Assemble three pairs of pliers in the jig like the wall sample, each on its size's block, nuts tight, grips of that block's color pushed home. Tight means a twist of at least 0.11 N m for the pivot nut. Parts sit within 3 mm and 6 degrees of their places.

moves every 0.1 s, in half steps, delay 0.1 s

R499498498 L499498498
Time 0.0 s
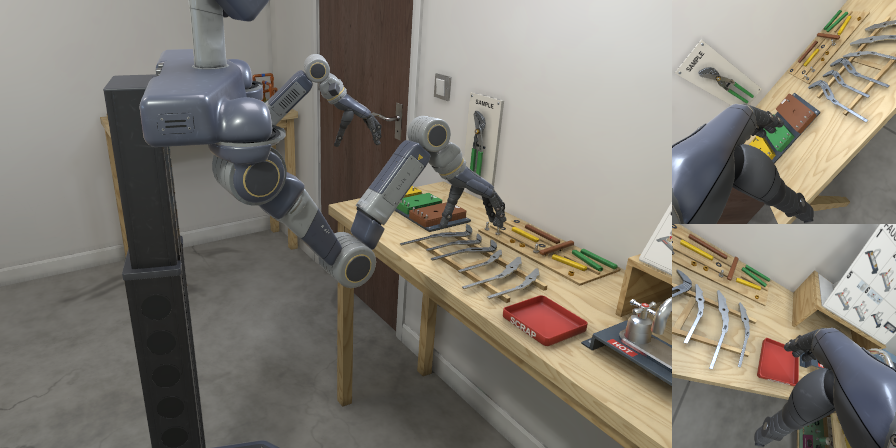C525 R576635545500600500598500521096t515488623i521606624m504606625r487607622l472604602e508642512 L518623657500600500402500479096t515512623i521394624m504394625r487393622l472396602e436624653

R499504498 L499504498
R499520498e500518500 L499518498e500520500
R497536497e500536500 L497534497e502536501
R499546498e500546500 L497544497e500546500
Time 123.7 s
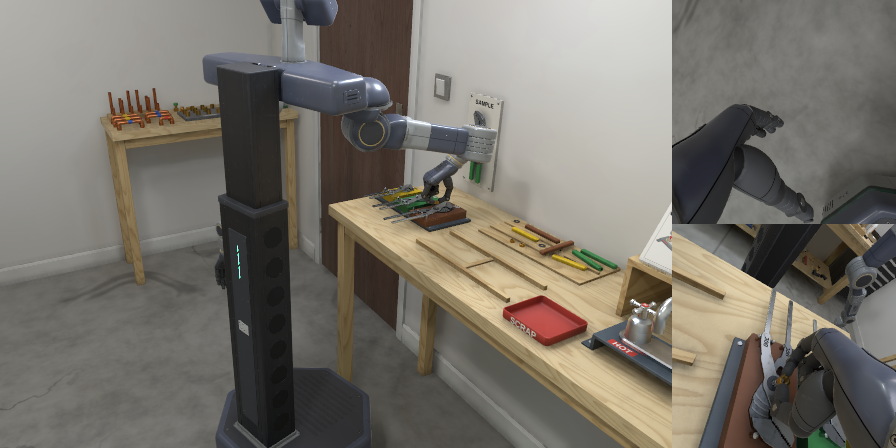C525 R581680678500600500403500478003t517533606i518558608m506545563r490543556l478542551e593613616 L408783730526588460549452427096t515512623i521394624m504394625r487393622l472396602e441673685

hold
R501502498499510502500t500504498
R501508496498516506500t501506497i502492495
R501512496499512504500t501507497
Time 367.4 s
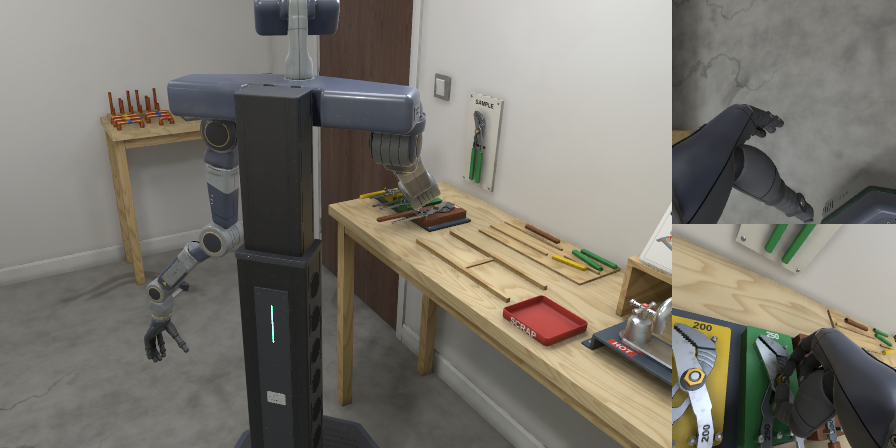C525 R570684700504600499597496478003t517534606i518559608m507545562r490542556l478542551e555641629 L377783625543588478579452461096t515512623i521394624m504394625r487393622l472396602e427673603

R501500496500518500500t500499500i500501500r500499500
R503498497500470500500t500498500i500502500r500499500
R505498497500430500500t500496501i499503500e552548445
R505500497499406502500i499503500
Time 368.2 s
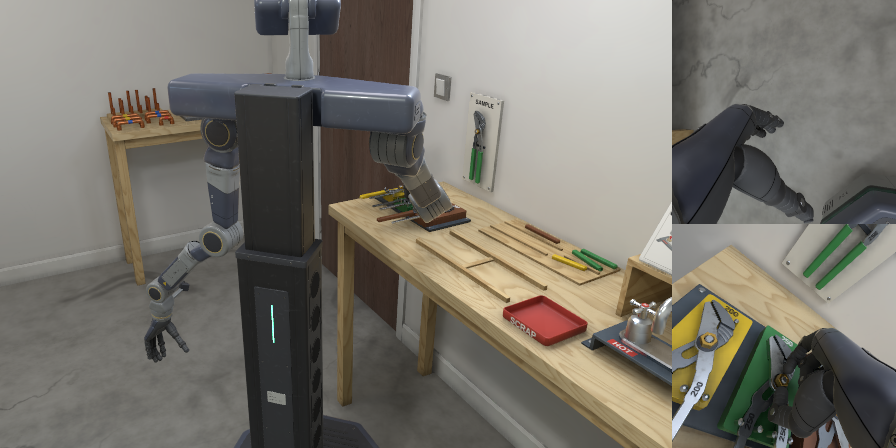C525 R570684700503600502580497560010t518529606i518563608m507545562r490541556l478542551e570654607 L377783625543588478579452461096t515512623i521394624m504394625r487393622l472396602e427673603

R501498502500392500500m500498507r500499503l501498505
R499498502501394502500i500501500m500498508r500499506l500499503
R500498500501400502500m499500506l500499503e545478477
R502498501501404502500m499501505l501498503
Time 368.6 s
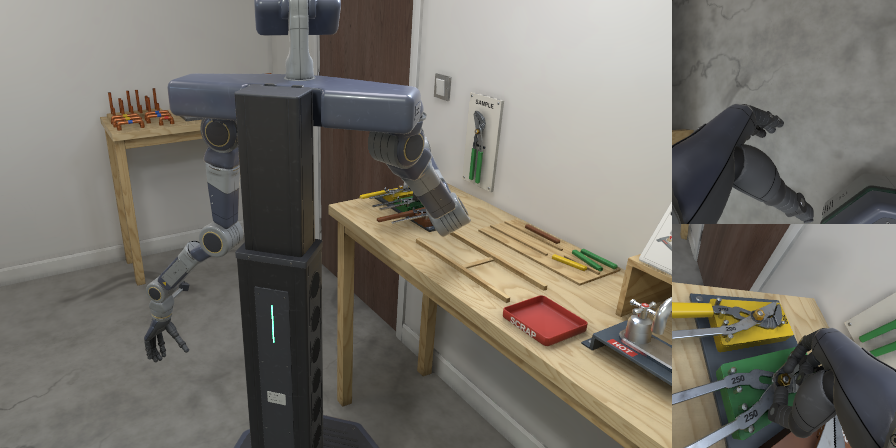C525 R570684700501600503513497599009t518530606i518564608m507543570r490540561l478540555e580654598 L377783625543588478579452461096t515512623i521394624m504394625r487393622l472396602e427673603

R502498501499404502500r500500502
R501498502499402502500r500500502l501499503
R499498502501402502500r500500502
R498496501501400502500i500499500r500500502l500501502
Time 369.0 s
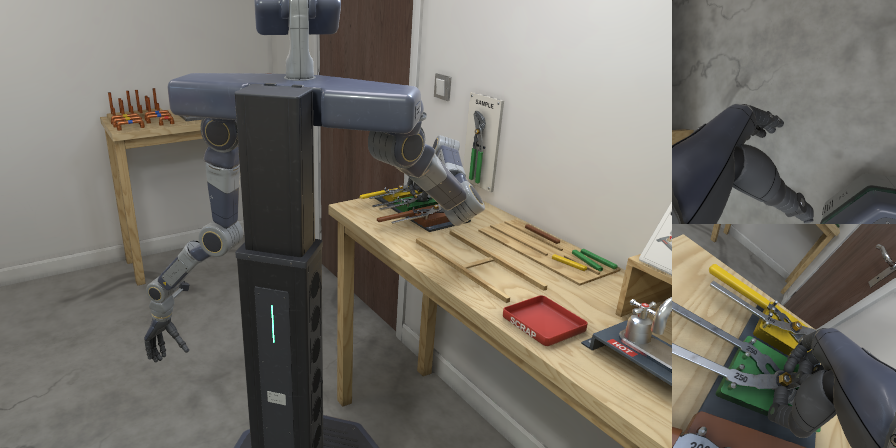C525 R570684701499600502444498583009t518530606i518565608m506544574r490540565l479538558e585644605 L377783625543588478579452461096t515512623i521394624m504394625r487393622l472396602e426672603

R498496501502412501500t500505500i500495500
R496494499502434501500
R497496497500450500500i501495500
R499498498500454500500t500497500i501495500
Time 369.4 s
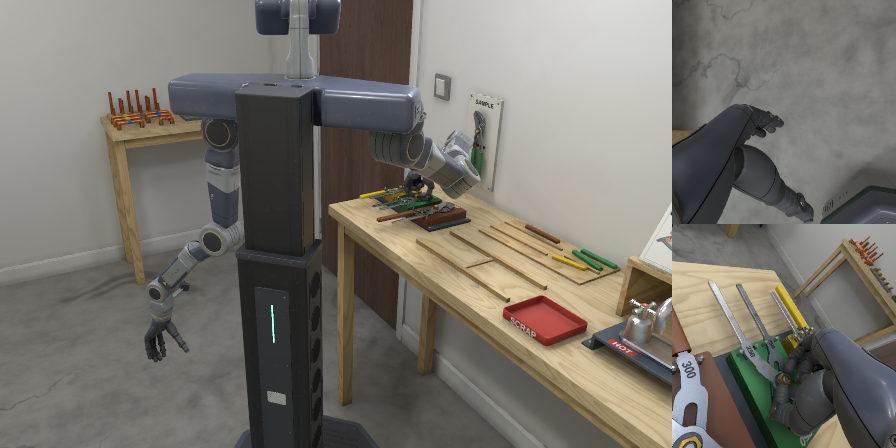C525 R570684701497600501408497539004t517533606i518561608m506544574r490540566l479539560e582632620 L377783625542588478579452461096t515512623i521394624m504394625r487393622l472396602e426672603

R499498498500454500500t500497500i500499499
R499498498500470500500t500501499i500497498m500500499r500500499l500500499
R499498496500488500500t501506497i501495496m501500497r500500497l500500497
Rt501508497i501493497l501500497
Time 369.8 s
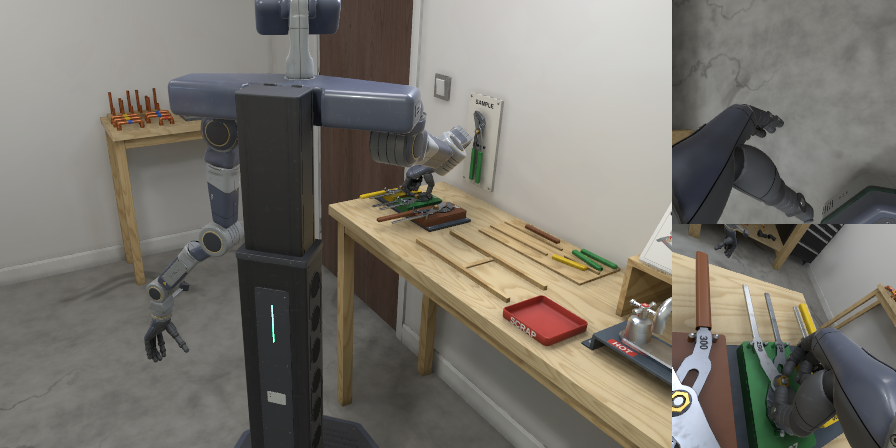C525 R569684701496600500401496513004t518532606i518559607m506544573r490540566l479539559e575622630 L377783625543588478579452461096t515512623i521394624m504394625r487393622l472396602e426672603

Rm500500497r500500497
R501500496t500507497i501493497m500500497r500500497l501501497
Rm500500497
Rt501508497m500500497r500500497
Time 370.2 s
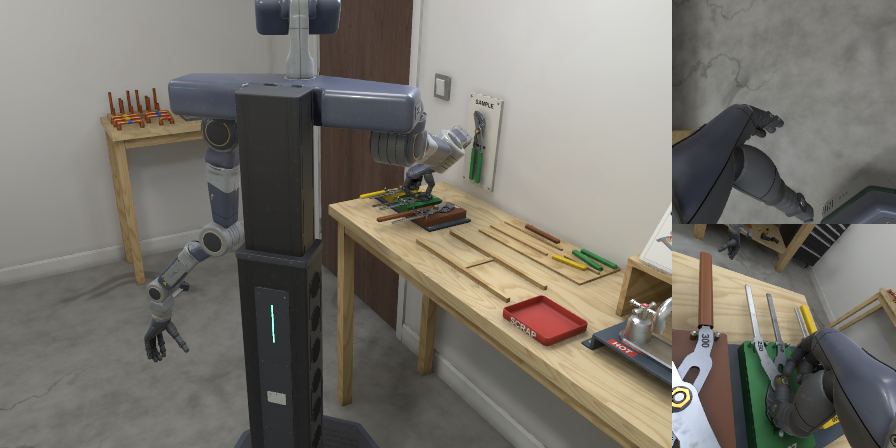C525 R569684701496600500401496512003t518533606i518558607m506544569r490540562l479539555e574622631 L377783625543588478579452461096t515512623i521394624m504394625r487393622l472396602e426672603

R501500496500502500500t501509496i502491496m500500497r500500497l500500498
R501502496500516500500t502514492i503486492m500500497
R503504497500534500500t502519489i504483489m500500497r500501498l500501498
R503504497500544500500m500501498r500501498
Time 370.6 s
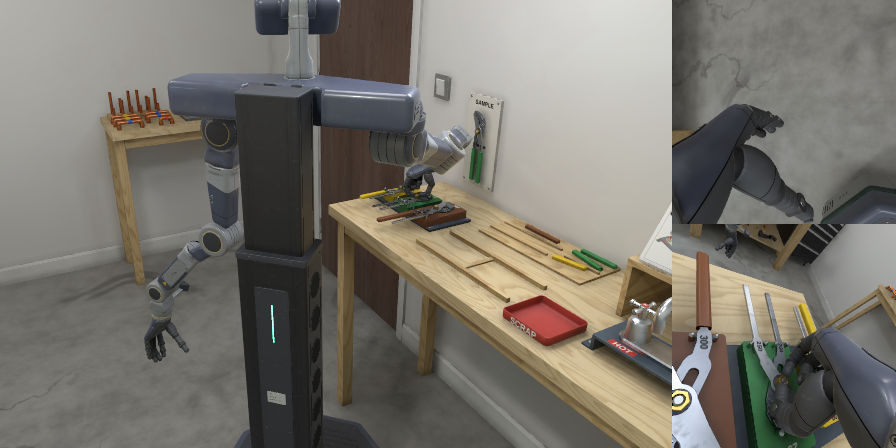C525 R569684701496600500402496520003t518533606i518558607m507544565r490540559l479540553e579628625 L377783625543588478579452461096t515512623i521394624m504394625r487393622l472396602e426672603

R503504497500546500500i504482489m500501498l500501499e533550438
R503506497500560500500r500501499l500501499
R503506497500580500500
R503506495500592500500
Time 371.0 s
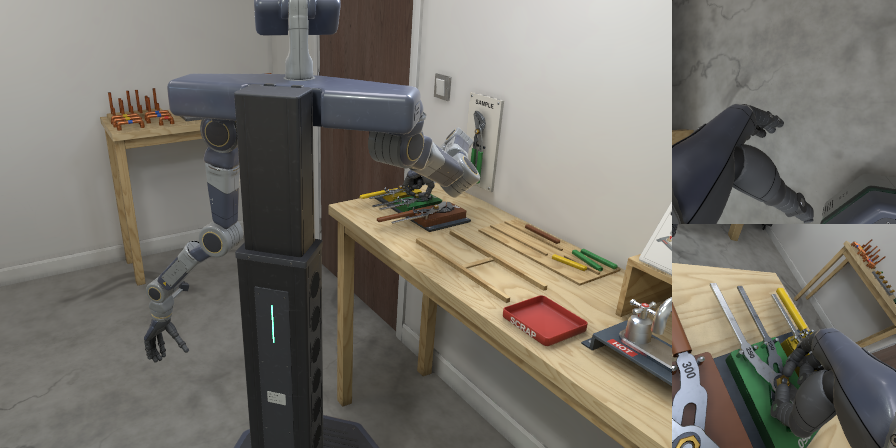C525 R569684701497600502418497558003t517533606i518558607m507545563r490541557l479541552e585640610 L377783625543588478579452461096t515512623i521394624m504394625r487393622l472396602e427673603

R505508495500596500500r499501499e503554426
R503508495500596500500
R503508495500594500500
R503506495502566501500
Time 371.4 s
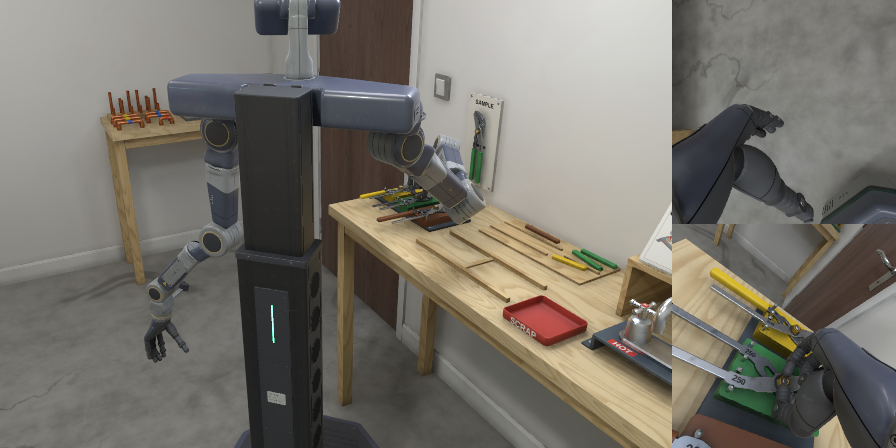C525 R570684701499600503475497597003t516534606i518558607m507545563r490542556l478542551e584650599 L377783625543588478579452461096t515512623i521394624m504394625r487393622l472396602e427673603

R503506495502530501500
hold
R503506495498502499500
hold
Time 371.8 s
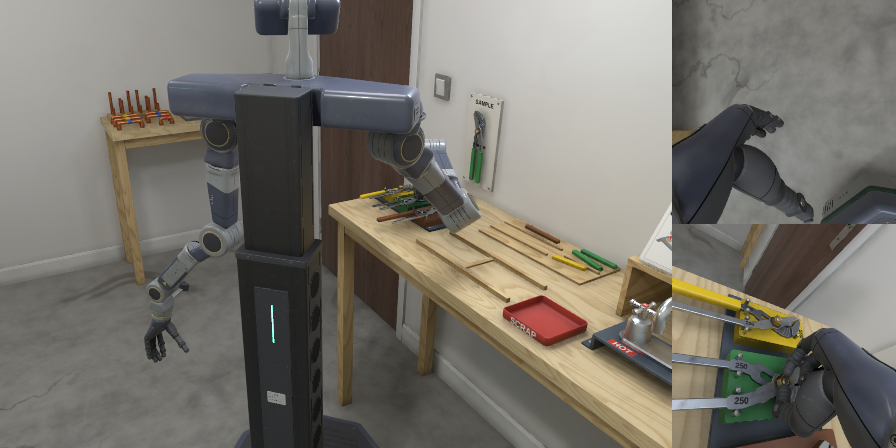C525 R570684701500600505496495600003t516534606i518558608m507545563r490542556l478542551e582652598 L377783625543588478579452461096t515512623i521394624m504394625r487393622l472396602e427673603

R503506495498502499500
R503508495498530499500
R504508493498568499500
R504508493498592499500t505519489r500501499
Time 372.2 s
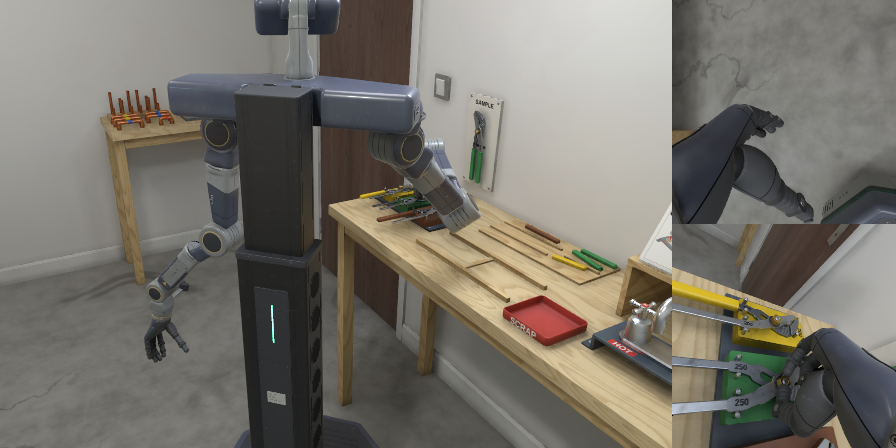C525 R570684701500600504511496599003t516534606i518558608m507545563r490542556l478542551e579653599 L377783625543588478579452461096t515512623i521394624m504394625r487393622l472396602e427673603

R504508493498598499500e461506539
R502506492500572500500e473498532
R502506492500534500500
hold
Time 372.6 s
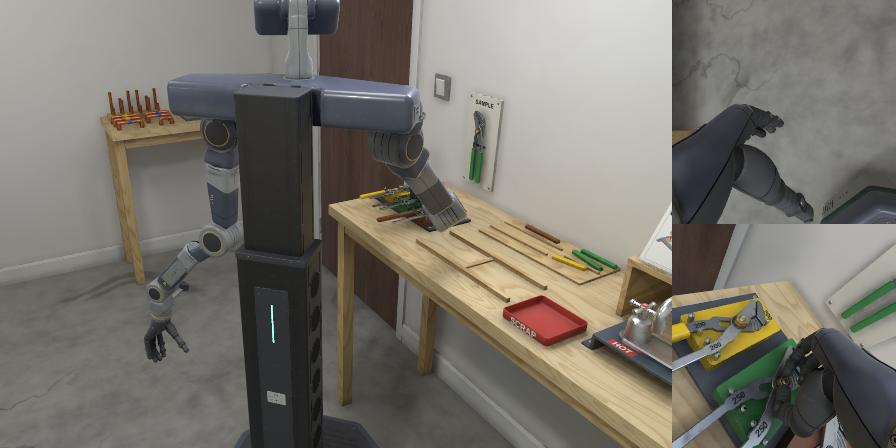C525 R570684701503600504563496577003t515534606i519558608m507545563r490543556l478542551e574654604 L377783625543588478579452461096t515512623i521394624m504394625r487393622l472396602e426672603

hold
R504508493498528499500
R502508492498556499500
R502508492498568499500
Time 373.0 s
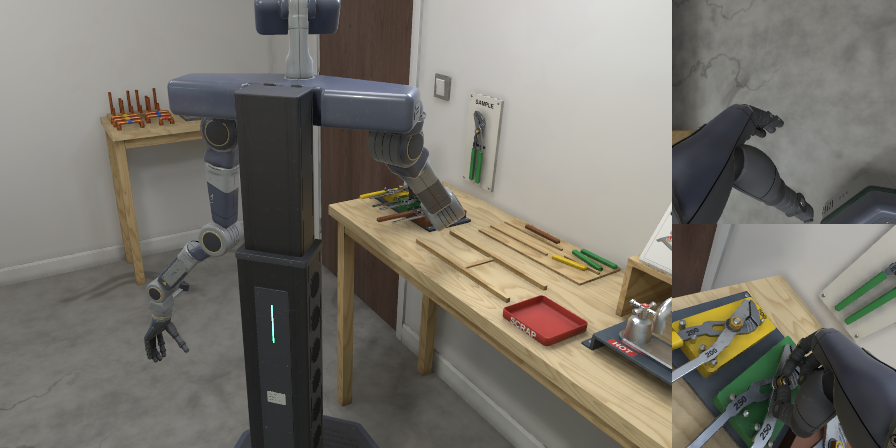C525 R570684701503600503577496564003t514534606i519559608m507545563r490543556l478542551e571653609 L377783625543588478579452461096t515512623i521394624m504394625r487393622l472396602e426672603

R502508492499564502500
R503508490499542502500t508520488
hold
hold
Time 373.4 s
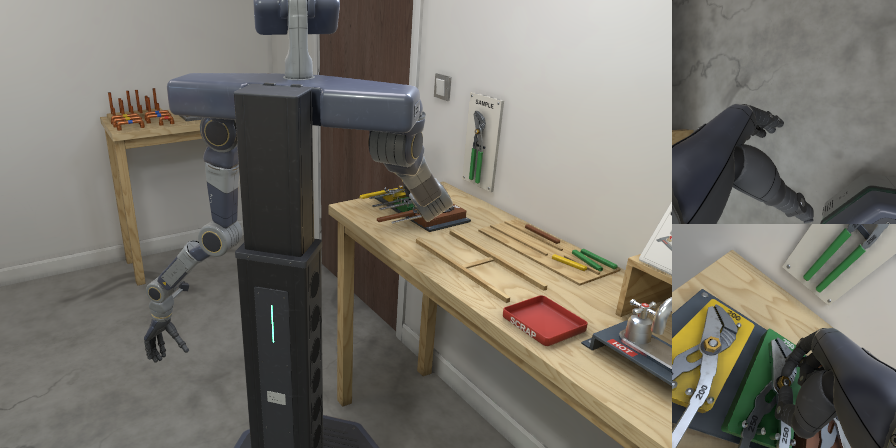C525 R570684701504600502592496539003t512534607i519559608m507545563r490543556l478542551e566651615 L377783625543588478579452461096t515512623i521394624m504394625r487393622l472396602e426672603

R503506490498488499500t508515492i502486492
R503504490498474499500t503505498i501495498e520508480
R502504492498480499500t499499500i499501500
R502500494t497497500i497502500
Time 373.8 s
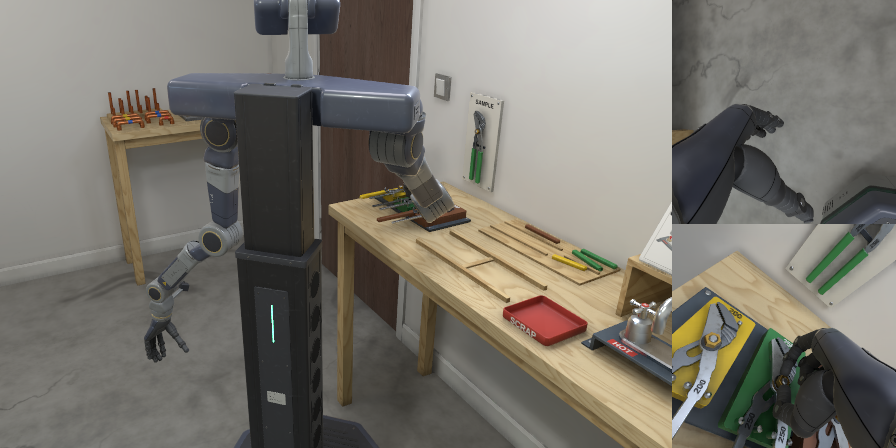C525 R570684700504600502586496550003t515534607i520559608m507545563r490543556l478542551e569652612 L377783625542588478579452461096t515512623i521394624m504394625r487393622l472396602e427673603

R501480496t497495501i498504500
R501456498t498495500i499504500
R501440498t502497500i499505500m500499505r500500503l500499502
R501438498t504499499m500498507r500499504l500498505
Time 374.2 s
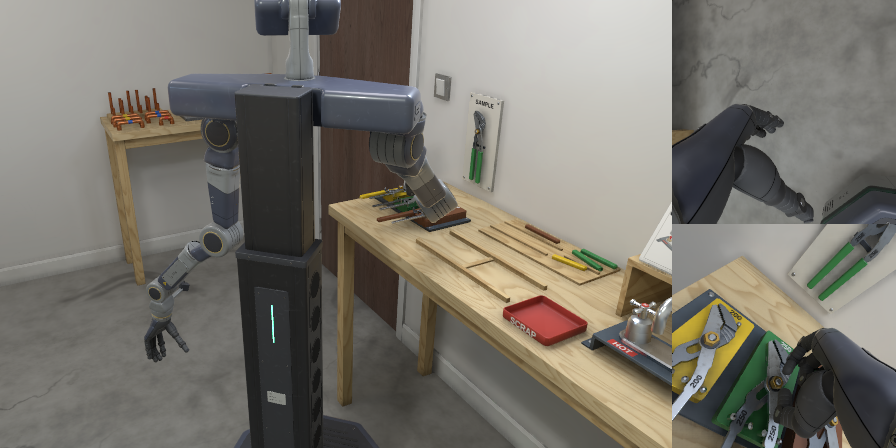C525 R570678700504600502586496550010t512529607i518563608m507545563r490543556l478542551e570650614 L377783625543588478579452461096t515512623i521394624m504394625r487393622l472396602e427673603

R501460498t505500500m500498508r500498507l500499504
Rm500500506r500499504
Rm500501504r500501503l501498503
Rr500500502l501498503
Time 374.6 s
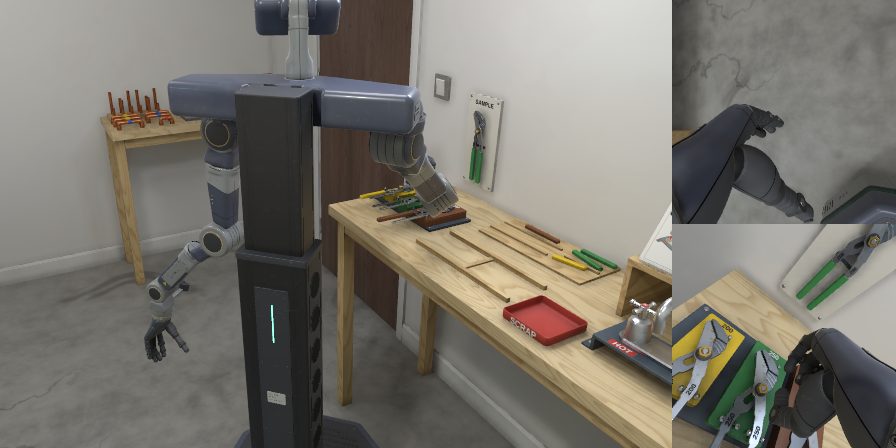C525 R570671700504600501586496550011t517529607i518566608m507543572r490541562l478540556e571648615 L377783625543588478579452461096t515512623i521394624m504394625r487393622l472396602e427673603

Rr500500502l501499503
Rm500500501
Rr500500502
R502498501l500501501
Rr500499501
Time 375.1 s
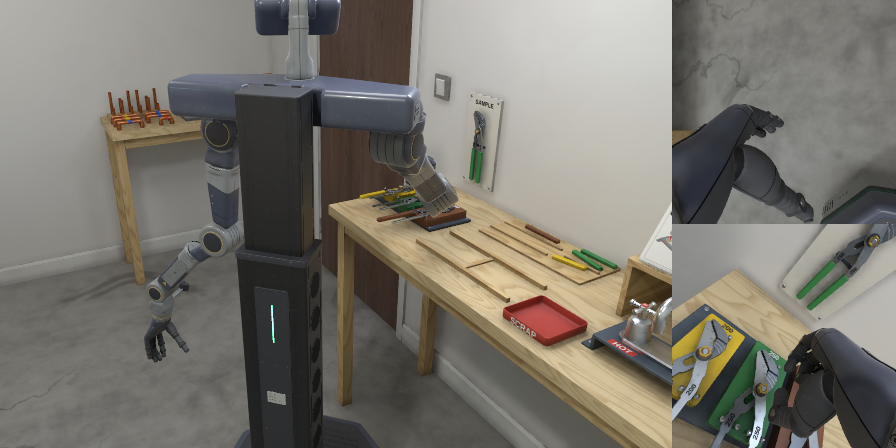C525 R570671700504600501586496550011t517528607i518566608m507544574r490541565l479539559e571648616 L377783625543588478579452461096t515512623i521394624m504394625r487393622l472396602e427673603

Rr500499501
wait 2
Rt501500501i500501502
Rt501494508i498508510
Rt501479517i497524517
Rt501467516i498532514
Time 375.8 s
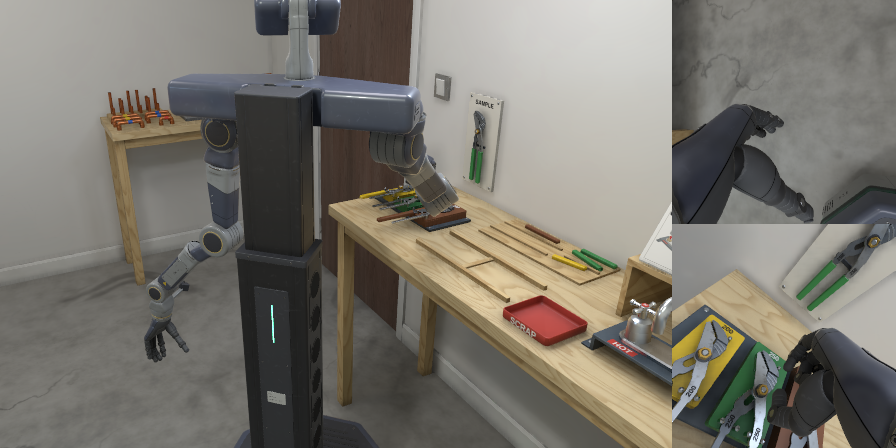C525 R570671700504600501586496550023t518522615i515576619m507544574r490540566l479539560e571648616 L377783625543588478579452461096t515512623i521394624m504394625r487393622l472396602e427673603

Rt499467508i500527505
Rt497479500i501516498
Rt497490498
hold
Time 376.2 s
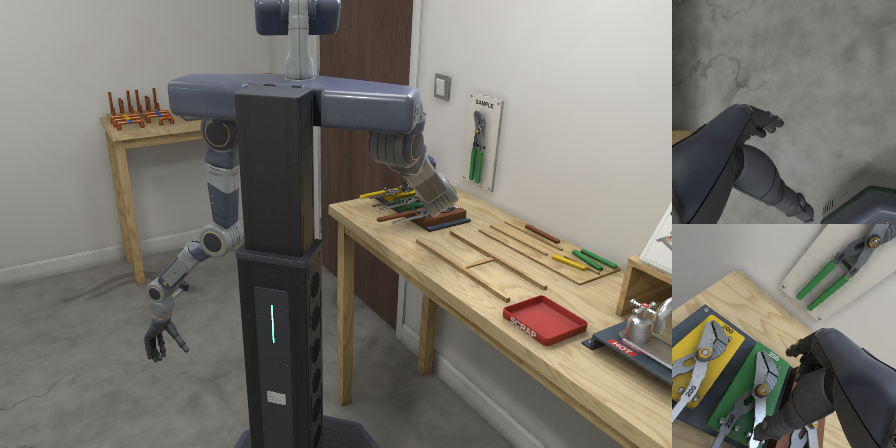C525 R570671700504600501586496550069t515489623i515601625m507544574r490540566l479539560e571648616 L377783625543588478579452461096t515512623i521394624m504394625r487393622l472396602e427673603

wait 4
R501496498
hold
hold
hold
Re514488502
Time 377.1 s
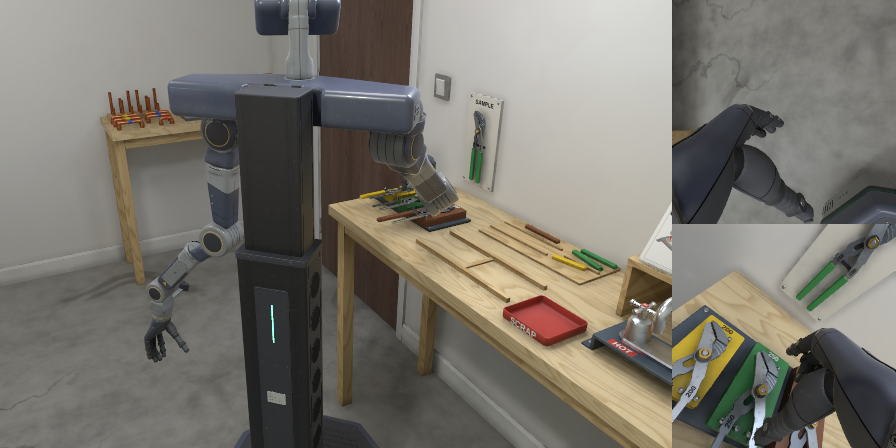C525 R570671700504600501586496550070t515488623i515602625m507544574r490540566l479539560e571648616 L377783625543588478579452461096t515512623i521394624m504394625r487393622l472396602e427673603

R499498498e532474502
Re542462505
Re542456505
Re540452506
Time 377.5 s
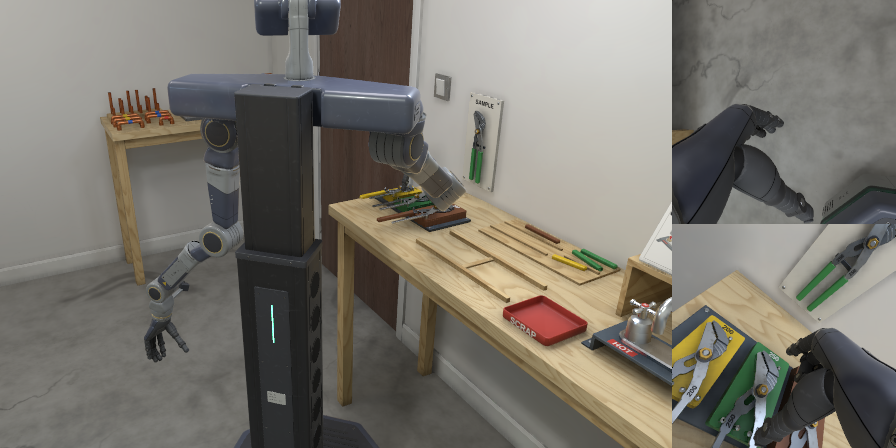C525 R570671700504600502586496550070t515488623i515602625m507544574r490540566l479539560e578640617 L377783625543588478579452461096t515512623i521394624m504394625r487393622l472396602e427673603

Re538448506
Re535444507
Re533442509
Re528440510
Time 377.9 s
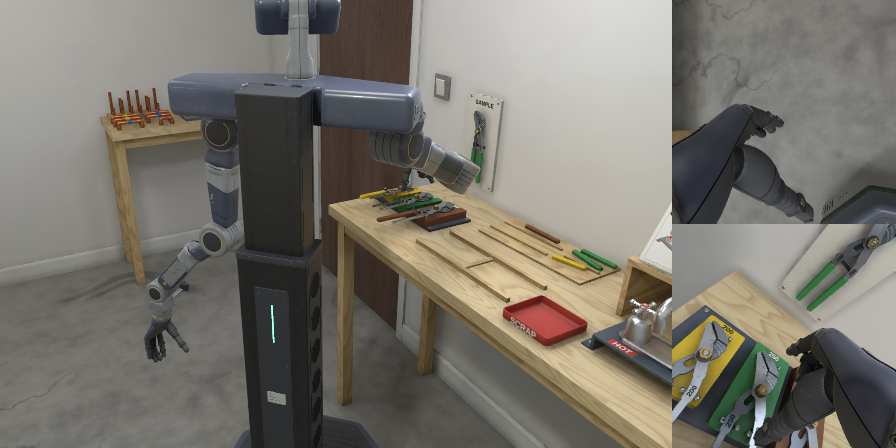C525 R570671700504600502586496550070t515488623i515602625m507544574r490540566l479539560e586628618 L377783625543588478579452461096t515512623i521394624m504394625r487393622l472396602e427673603

Re519450507
hold
R501498496499500502500
hold
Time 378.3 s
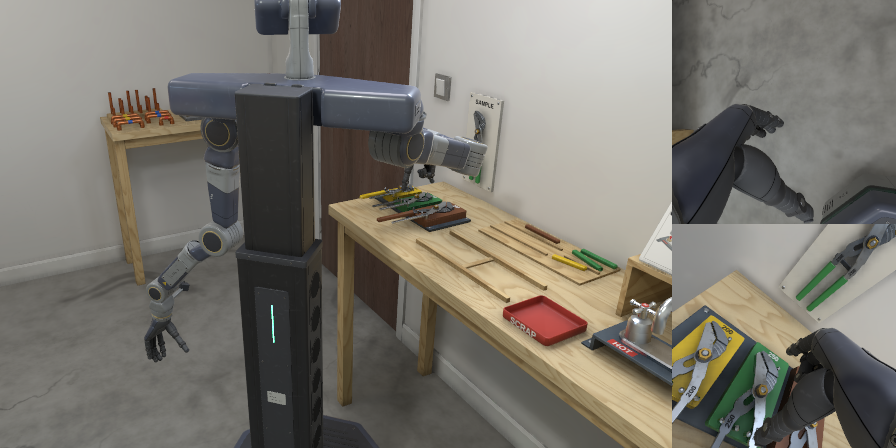C525 R570671700504600501586496550070t515488623i515602625m507544574r490540566l479539560e589622619 L377783625543588478579452461096t515512623i521394624m504394625r487393622l472396602e426672603

hold
R503498497t500501500i500499500
R520496480t500509501i500491500
R541496461t500514501i500489500e535502460
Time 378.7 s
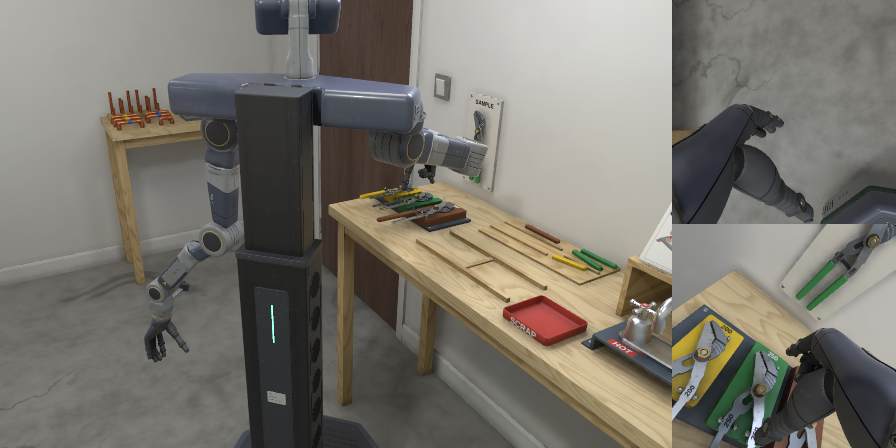C525 R572670699503600501586496550066t515490623i515598626m507544574r490540566l479539560e590622618 L377783625543588478579452461096t515512623i521394624m504394625r487393622l472396602e426672603

R565496443t500515501e549502439
R576496433500502500500t500513500i500491499e551504425
R579498430t500513500i500488500e547506417
R579500430t500514500i500487500e541504414
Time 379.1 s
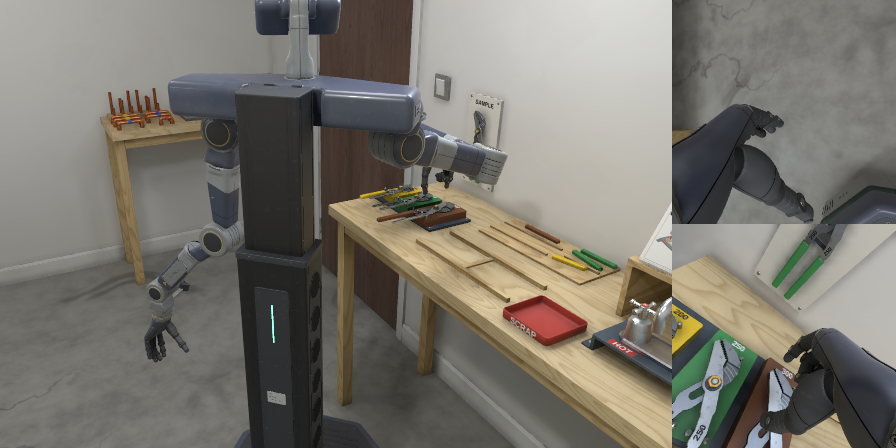C525 R587670685503600502587496550041t515508624i515584625m507544574r490540566l479539560e600623602 L377783625543588478579452461096t515512623i521394624m504394625r487393622l472396602e426672603

R579500428499502502500t500512500i500488500e536502410
R579500430t500510500i500488500e530500409
R579500430t500509500i500488500e522500411
R579498430500502500500t500508500i500495500e515498411
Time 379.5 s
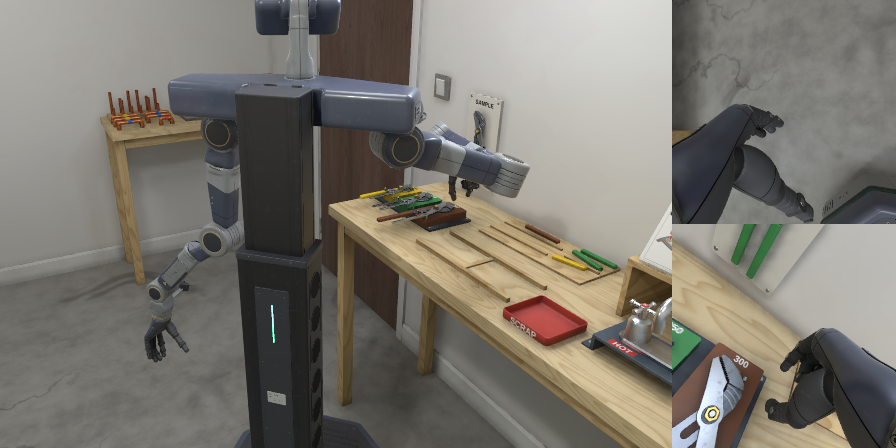C525 R604670670502600502587497549020t515521624i515569625m507544574r490540566l479539560e607623581 L377783625543588478579452461096t515512623i521394624m504394625r487393622l472396602e427673603

R579498430t500507500i500496500e508498413
R579498430498502499500t501506499i501491498m500500499r500500499l500500499e504498414
R579500428498502499500t500501500i500498500m499500500r500500499l500499500e499496419
R579500430499502502500t501508498i501492498m500500499e496492422
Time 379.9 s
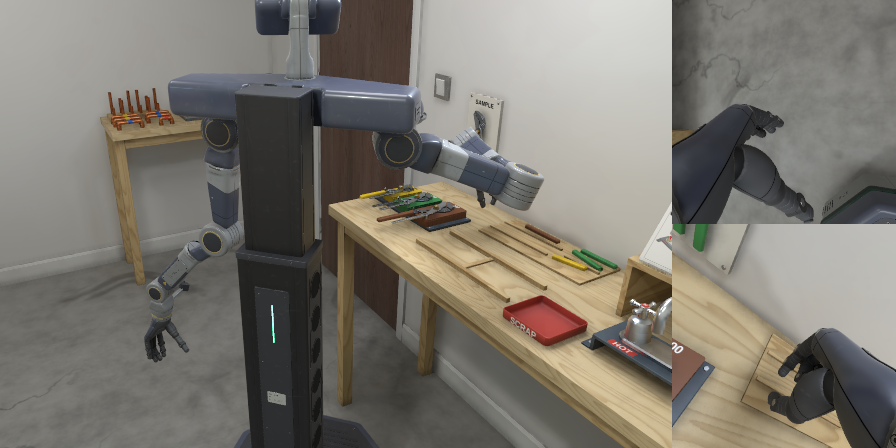C525 R622670654502600501588498548009t516529624i516561624m506544574r490540566l478539559e608623563 L377783625542588478579452461096t515512623i521394624m504394625r487393622l472396602e427673603

R579498430499502502500t501519494i502484494m500500497r500500497l500500498e492490428
R579498430500504500500t500503499i500497499m500500501r500500501l501500500e488492435
R577498429t499494502i499508502r500500501e485492438
R577498429500502500500m500500502e484494444
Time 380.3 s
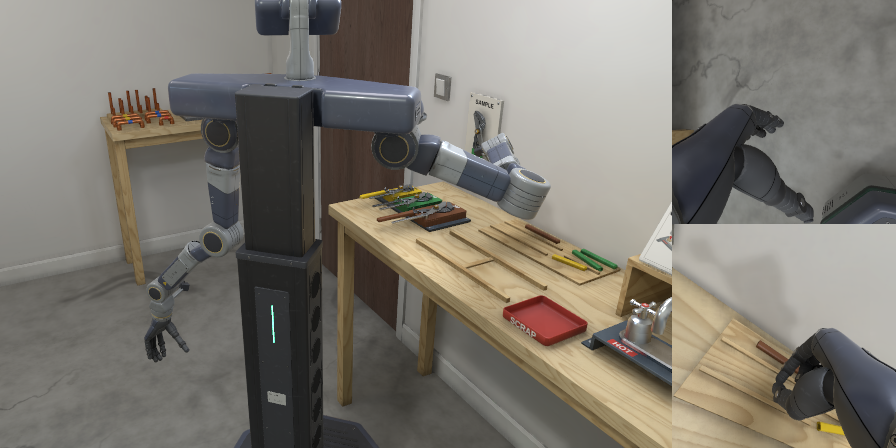C525 R639670639501600501589498546000t516535622i516557623m506543574r490540565l479539559e605621548 L377783625543588478579452461096t515512623i521394624m504394625r487393622l472396602e427673603

R579498430i499508502e486492453
R579498430500502500500e486490459
R579498430500502500500e487490463
R577498429500502500500e489490470
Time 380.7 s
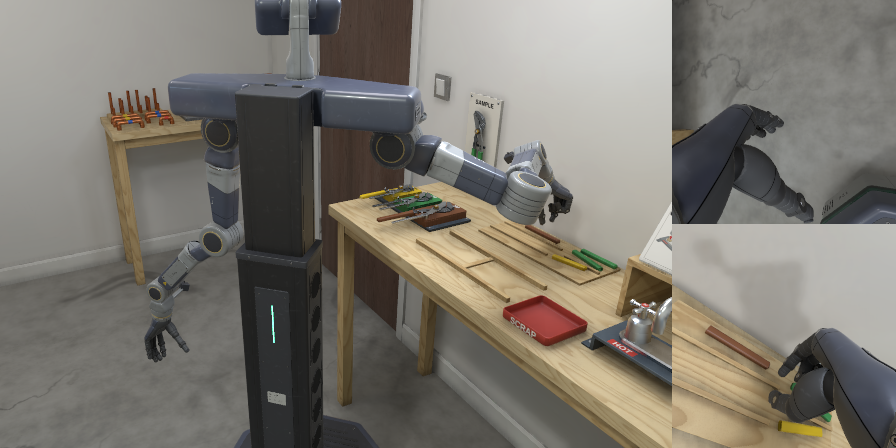C525 R656670624501600501589499545010t515529624i516565625m506544574r490540566l479539559e602619538 L377783625542588478579452461096t515512623i521394624m504394625r487393622l472396602e426672603

R577498427500502500500e492492477
R579498430500502500500e492496483
R577502429500502500500e498496493
R576506431e499498498
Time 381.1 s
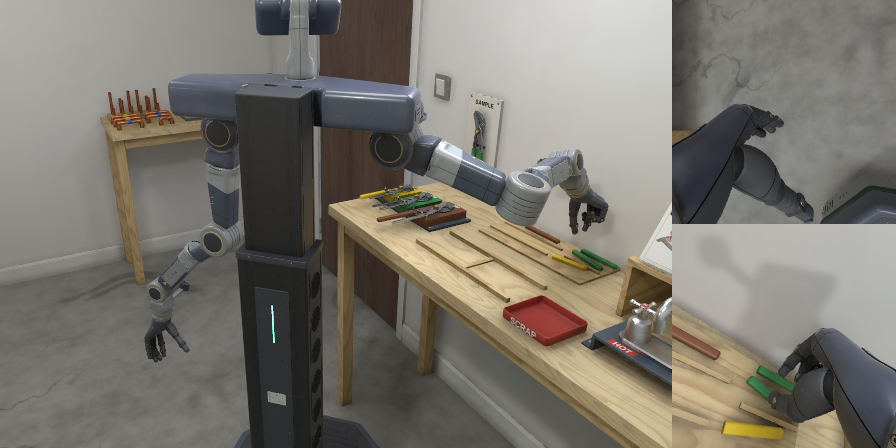C525 R673671608500600500590500544010t515529624i516565625m506544574r490540566l479539559e601618535 L377783625542588478579452461096t515512623i521394624m504394625r487393622l472396602e427673603

R571518434e502506507
R563534442500502500500e503514513
R541542461
R520542480
